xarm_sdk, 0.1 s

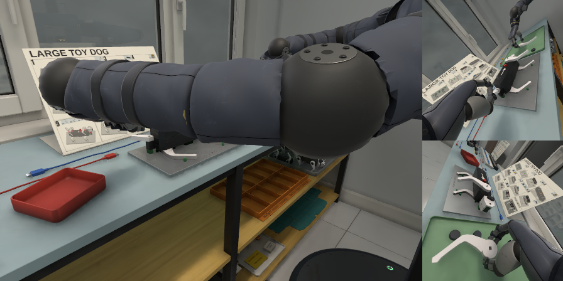R 478 -260 792, 1 0 -100, 86 51 0, 34, tips 15 21 124, 24 71 125, 7 70 125, -10 42 56, -22 42 51. L 644 219 817, 9 -36 -93, -23 90 -37, 0, tips 33 -78 94, 29 -110 121, 6 -40 64, -10 -38 59, -22 -37 55. Base. Camera 337 671 1024, 27 -89 -37, -96 -29 2
right.set_servo_cartesian([477.6, -260.4, 792.4, 179.7, 0.3, 120.4])
right.set_gripper_position(305)
right.move_thumb(15.5, 21.2, 123.9)
right.move_index(24.3, 71.4, 125.3)
right.move_middle(6.6, 70.0, 124.9)
right.move_ring(-10.0, 42.3, 56.2)
right.move_little(-21.8, 41.6, 50.9)
left.set_servo_cartesian([644.3, 219.3, 817.4, -158.1, -0.2, -165.7])
left.set_gripper_position(0)
left.move_thumb(32.6, -78.3, 94.0)
left.move_index(28.6, -109.7, 121.3)
left.move_middle(5.7, -40.0, 64.0)
left.move_ring(-10.0, -37.9, 58.7)
left.move_little(-22.1, -37.3, 54.6)
base.move(0.0, 0.0, 0.0)

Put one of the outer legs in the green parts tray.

right.set_servo_cartesian([469.8, -275.3, 763.5, 179.9, 0.2, 120.4])
right.set_gripper_position(172)
right.move_thumb(17.7, 42.9, 118.1)
right.move_index(22.6, 60.4, 122.8)
right.move_middle(6.1, 61.3, 122.2)
right.move_ring(-10.4, 41.8, 56.8)
right.move_little(-21.1, 40.8, 51.5)
left.set_servo_cartesian([644.3, 219.6, 816.7, -158.1, -0.2, -165.7])
left.move_thumb(33.1, -78.5, 94.6)
left.move_index(28.6, -109.7, 121.2)
left.move_middle(5.7, -40.1, 63.9)
left.move_ring(-10.0, -37.9, 58.6)
left.move_little(-21.6, -37.9, 54.8)
